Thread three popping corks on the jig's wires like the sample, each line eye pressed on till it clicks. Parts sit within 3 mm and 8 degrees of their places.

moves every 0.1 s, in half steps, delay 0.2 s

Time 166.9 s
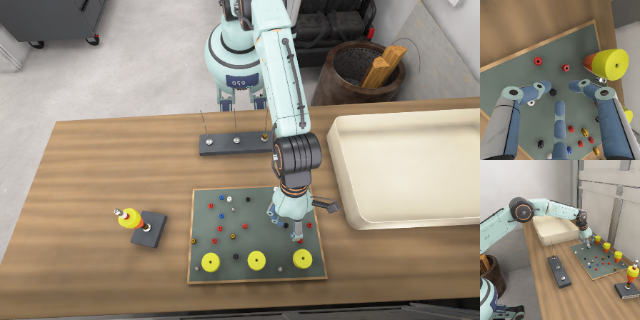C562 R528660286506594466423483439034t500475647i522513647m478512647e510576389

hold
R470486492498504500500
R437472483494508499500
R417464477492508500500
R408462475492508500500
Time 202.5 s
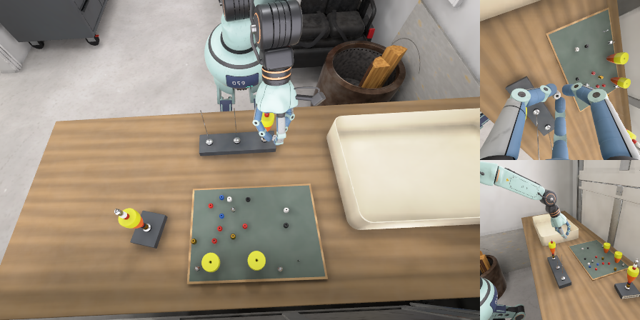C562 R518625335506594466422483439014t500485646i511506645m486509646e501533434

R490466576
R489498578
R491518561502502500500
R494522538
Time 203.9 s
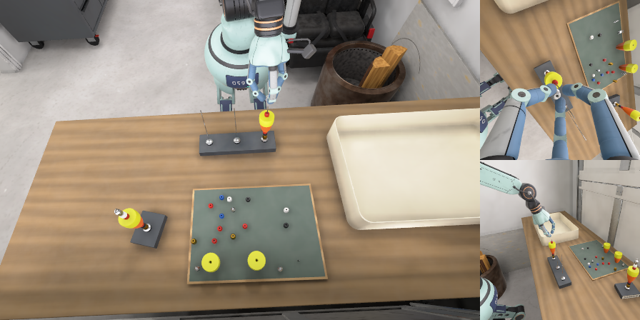C562 R515617359506594466422483440014t500485646i511506645m486509646e496526459

R500504490502500498500
R501508496
R500514500
R500518500
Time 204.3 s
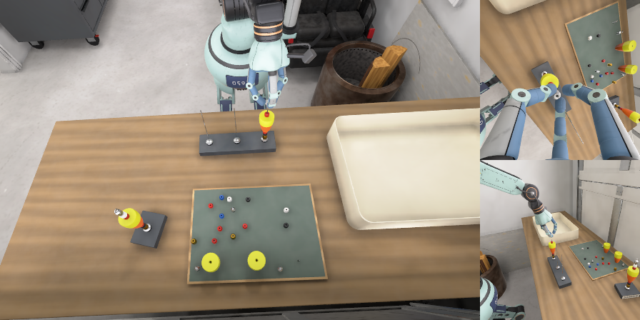C562 R515618356506594467422484440014t500485646i511506645m486509646e497526455

R500522500
R500528500
R500532500
R500522500
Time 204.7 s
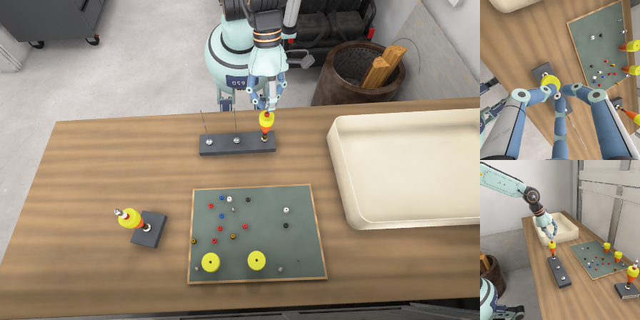C562 R515622356506594467422485440014t500485646i511506645m486509646e497527454

hold
hold
hold
hold
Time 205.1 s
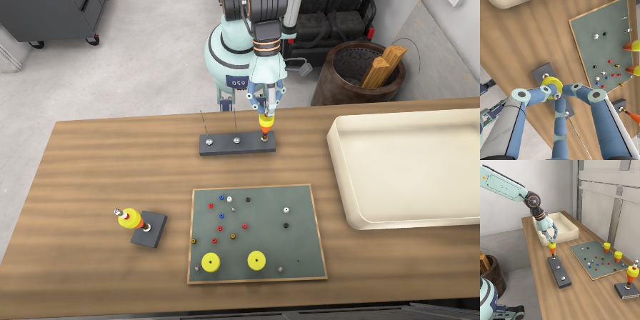C562 R515626356506594467422484440014t500485646i511506645m486509646e497527452

R500490482m501499500
R499482457t500501500m501500500
R493494432504504501500t500499500i501501500m499501500
R487514415507508503500t500490500i508505501m493504500
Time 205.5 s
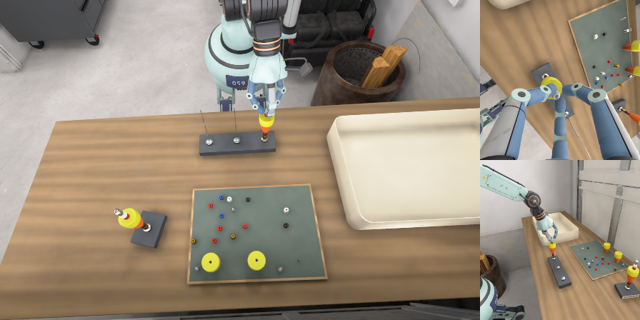C562 R515625353507594467422484440013t500486646i511506645m486508646e498528449

R476532409508508500500i509505501
R466540413506506501500t500492500
R457544417506508501500i505503501m497501501
R456546422507508503500
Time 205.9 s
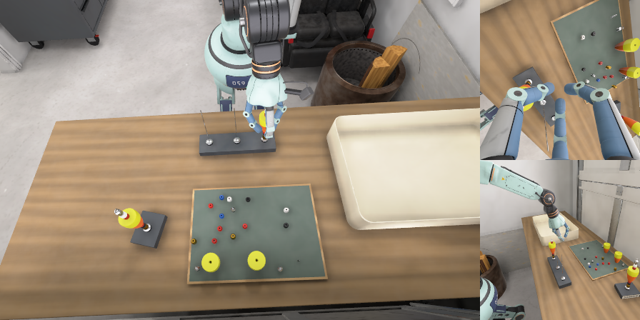C562 R512627338505596472419487442025t500479646i516509646m482511646e499533434

R454548424507508503500
R453548424506506501500
R453548424506506501500
R455552426506508501500
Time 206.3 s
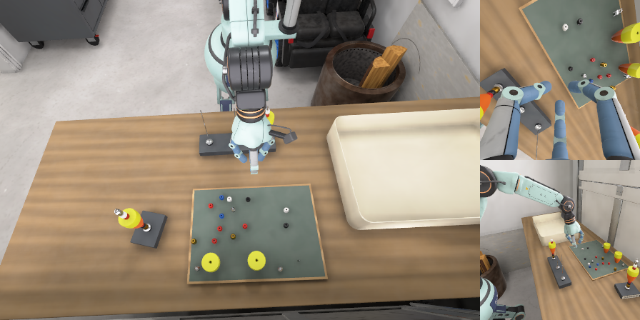C562 R501639318502598478416490447032t500476646i521512646m479512647e498548410

R461558433506508501500
R466564440507508503500
R478560458
R491548477502504502500
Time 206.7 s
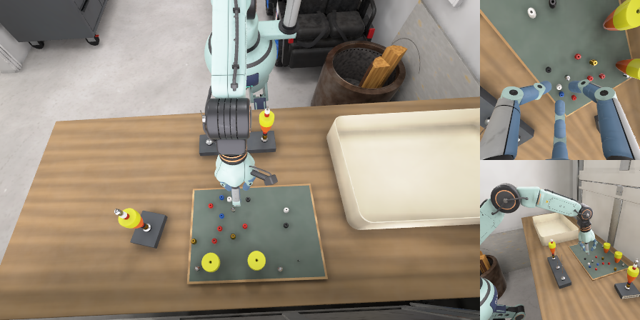C562 R492651303501599484413493451032t500476646i521512646m479512647e494566394

R498524492
hold
hold
R500500500
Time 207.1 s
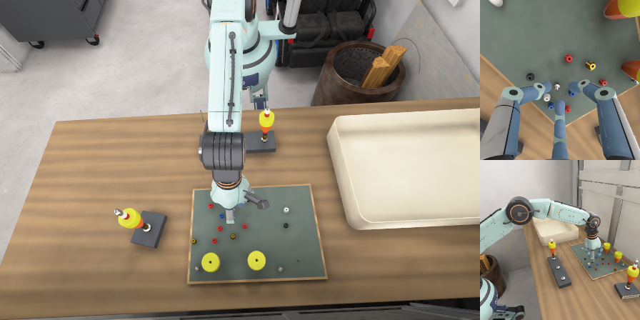C562 R490659298499599487412493453032t500476646i521512646m479512647e494572390

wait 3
R500518498t500510500i491495500m509495500
R499534494t500502500i497498499m503498499
R499532494t500503500i497498500m504498500
R499520496t500505500i496497500m505497500
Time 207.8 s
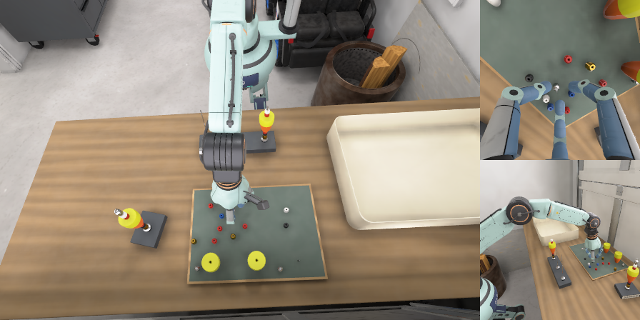C562 R490662298499599486412493453025t500480647i518511647m482510647e494574389

R500510500t500505500i497498500m504498500
R500504500t500505500i496498500m504498500
Rt500502499i497498498m504498498
Ri497498499
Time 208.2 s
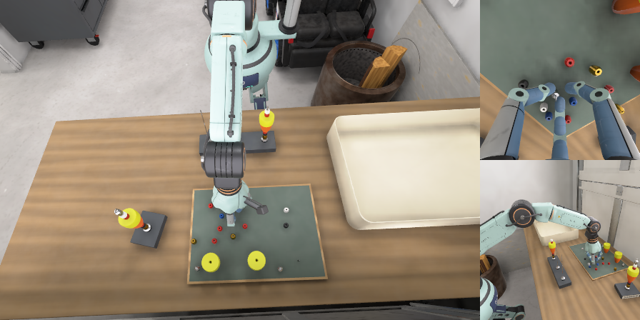C562 R490665297499599486412493453016t500484647i514508647m486508647e494576388

R500494500t500502499
R500486502m502498499
R503464512
R507444523500498500500
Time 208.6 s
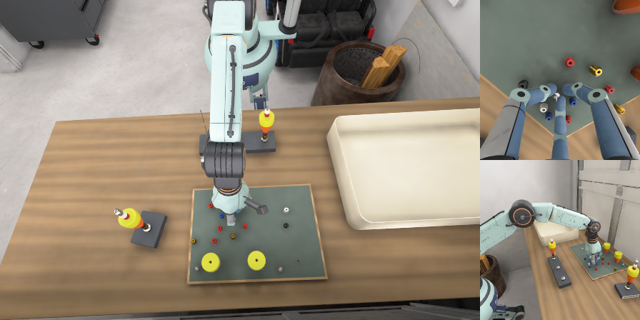C562 R490665297499599486412493453012t500485646i511506645m488508646e494575388

R515428540500496500500
R523420558500494500500
R531422573500492500500
R533430577502492500500
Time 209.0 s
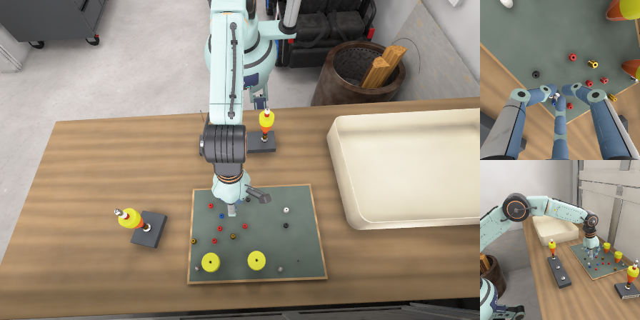C562 R492652304500599486413493451011t500485646i511506645m488508646e495561397

R534432579502492500500
R534432579502492500500
R536430580502492500500m501497500
R536432580502492500500
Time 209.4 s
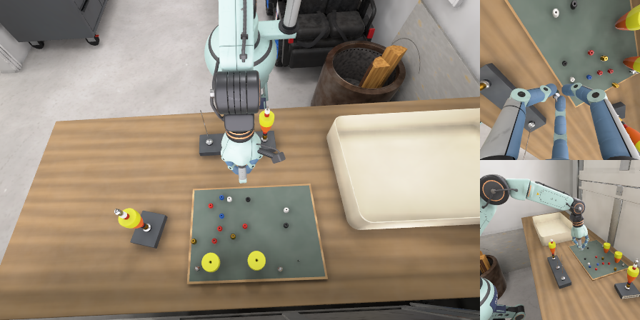C562 R499636321500599485416492446011t500485646i511506645m488508646e498544414

R534434581502492500500
R535438582502490500500
R537450586502492500500
R537464586502494500500
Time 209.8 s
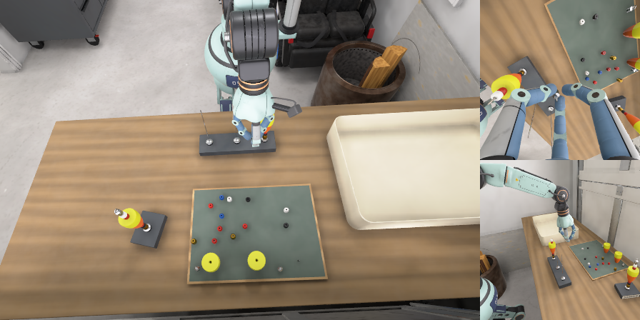C562 R506622338501599485419492441012t500485646i511506645m488507647e499534432

R532480571502496500500
R521492551
R512498526
hold
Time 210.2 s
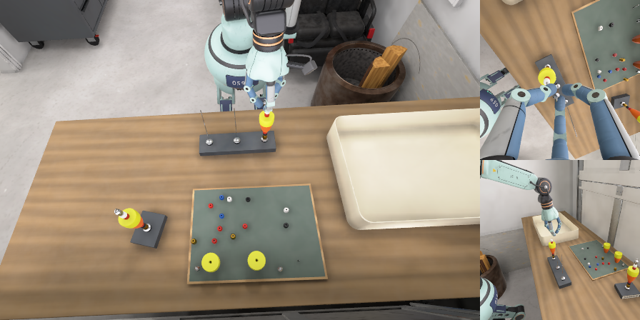C562 R514615355502599485422492438012t500485646i511506645m488507647e498528447

hold
hold
hold
hold
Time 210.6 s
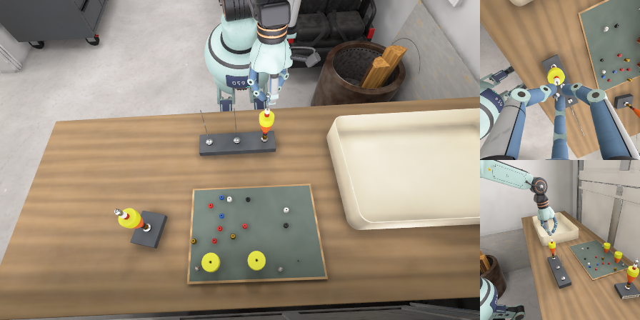C562 R515615357502599486422493438012t500485646i511506645m488507647e498528447

hold
R501506496
R502510489500498502500
R502512489
R501512494
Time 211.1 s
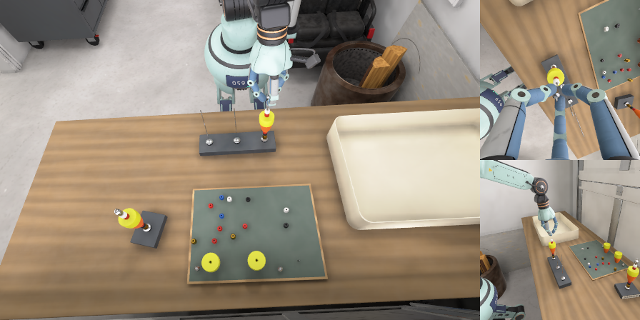C562 R515616356502599486422493438012t500485646i511506645m488507647e498528447

R500512498
R500514500
R500516500
R500514500
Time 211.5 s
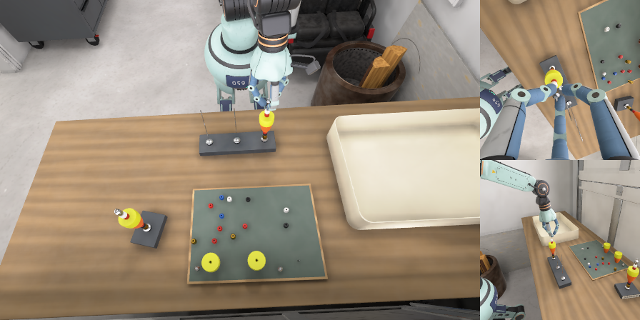C562 R515619355501599486423492437012t500485646i511506645m488507647e499529444

R500512500
R500510500
hold
hold
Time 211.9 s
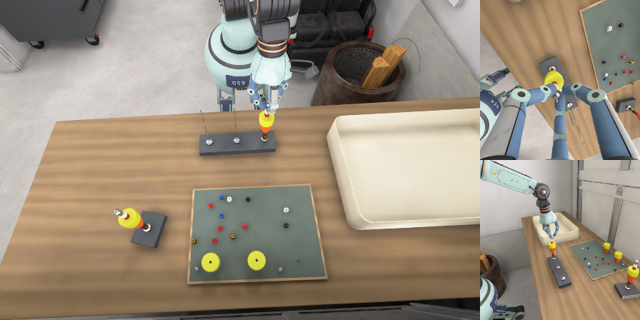C562 R515622355501599486423492437012t500485646i511506645m488507647e499529443

hold
Rt500501500m501499499
R500502500t500501500m500499500
R500506502504502501500t500498500i502501500m498501500
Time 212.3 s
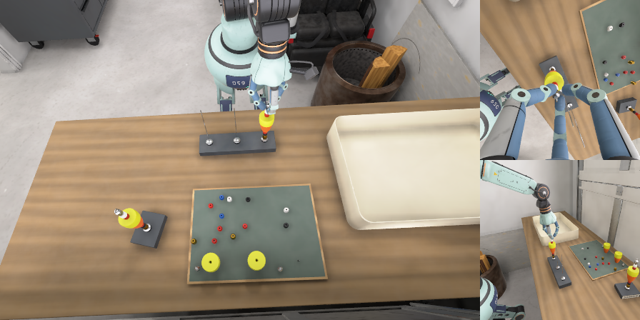C562 R515622355501599486423492437012t500485646i511506645m488507647e499529443

R500512502506502501500t500495500i504502500m496502500
R500514500506500501500t500488500i510506501m489506500
R498512500506500501500t500478500i520512501m480512500
R498510502508500500500t500477500i522513501m478513500
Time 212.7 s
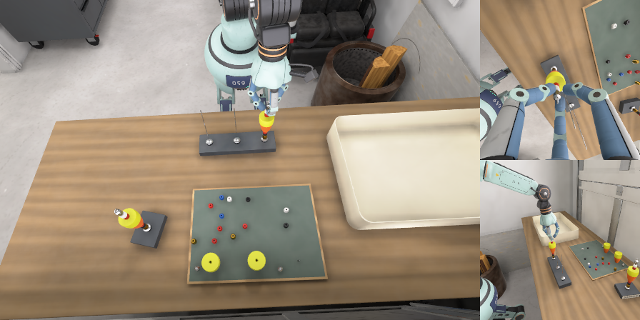C562 R515624355501599489422494437017t500482646i513507645m486508647e499530442

R500510502508500500500m484509500
R500512502506502501500i510506500
R500512502506502501500
R500512502506500501500
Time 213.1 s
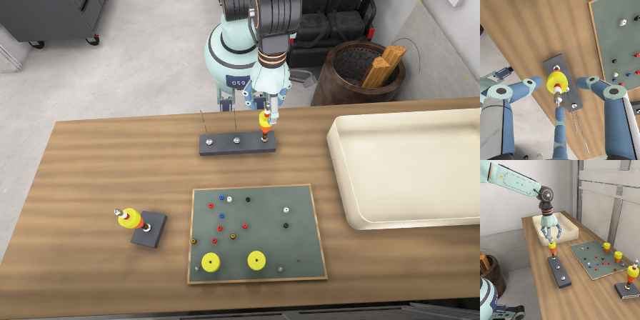C562 R515626356500600495422497438067t500458647i535520647m464521647e500531438

R500516500506500501500
R500532500
R500552500
R500558500
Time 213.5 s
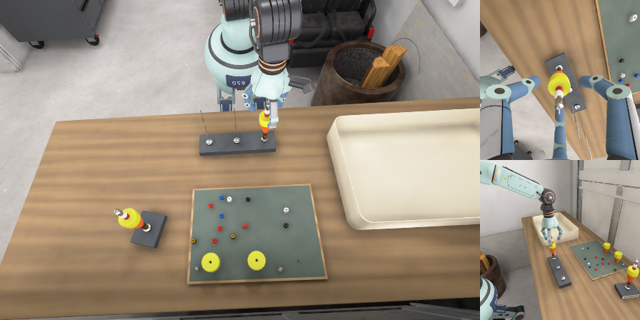C562 R515631356500600500422500438069t500457647i537521647m463521647e501533434

R500554500
R500540500500500500500
R500526500
R500520500
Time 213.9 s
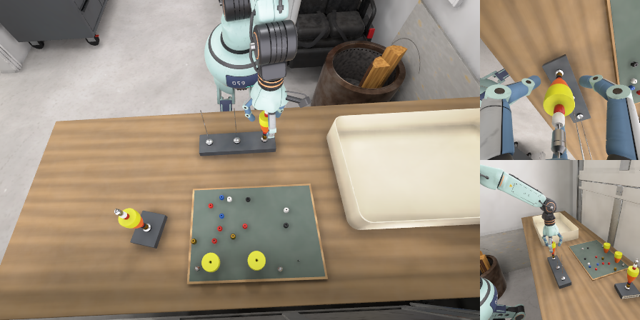C562 R515642357500600500422500438069t500457647i537521647m463521647e501535430

R500524500
R500532500
R500536502
R500538502
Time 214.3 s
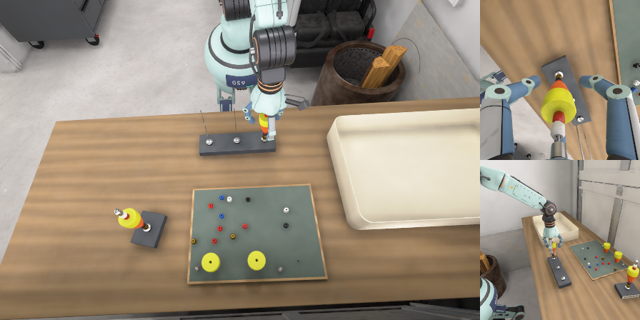C562 R515643356500600499422499438069t500457647i537521647m463521647e501535429

hold
hold
R500508502t500506500i495497500m506497500
R500478502t500512500i490494500m511494500
R500438500t500512500i490494500m511494500
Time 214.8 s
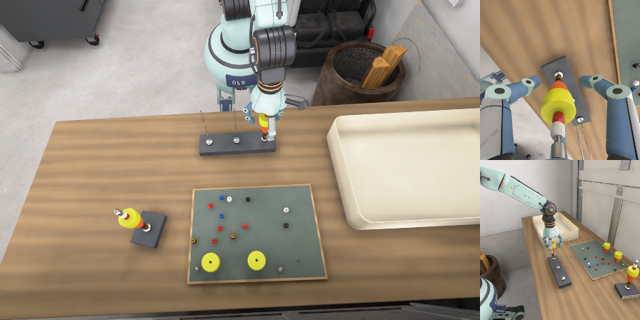C562 R515643357500600500422500438068t500458647i536521647m464521647e501535429

R499408496t500512500i489494500m510494500
R501414469t500503499i497498499m504498498
R502438436498502500500t500503499i497498499m504498498
R493476411492506500500m502499499
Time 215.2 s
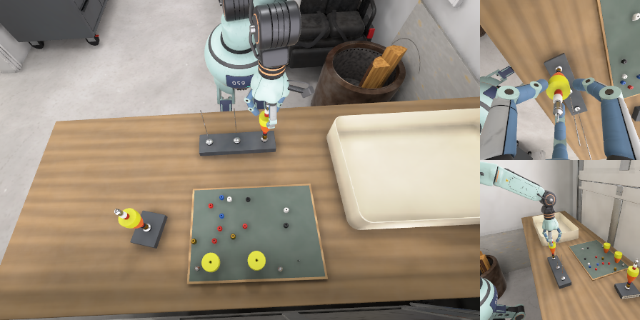C562 R515627354500600499422500438041t500472647i525514647m475514647e501533433

R479508406488508501500t500503500i497498500m503498500
R462526410488510501500
R449534417486510501500i498499500
R440536423485510499500
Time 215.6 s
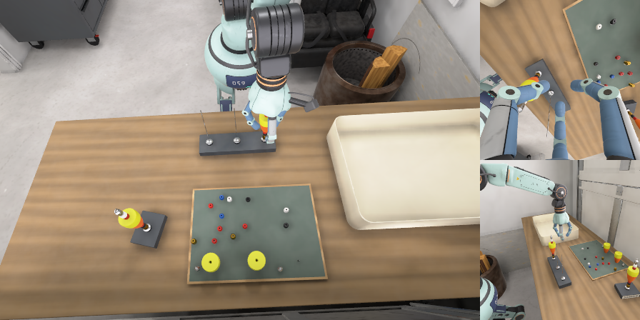C562 R511626334500600493418496442036t500474646i523513646m478513646e501540421

R435536426485510499500t500501500i498499500m501499500
R433536427486510501500
R433536427484510502500
R431536427484508502500t500499501i501501501m498501501
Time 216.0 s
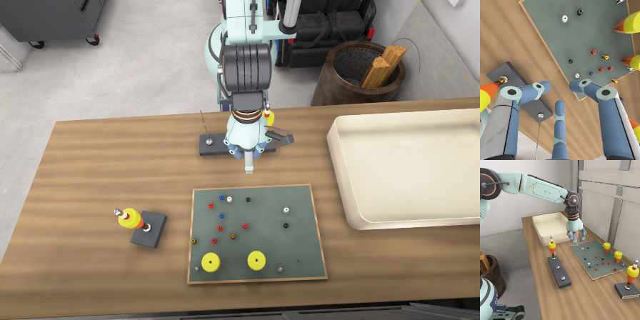C562 R497634318499599484414491449033t500475646i521512646m479512646e497547411

R431534427486508501500
R431534429486510501500
R431536429486510501500
R433536429486510501500
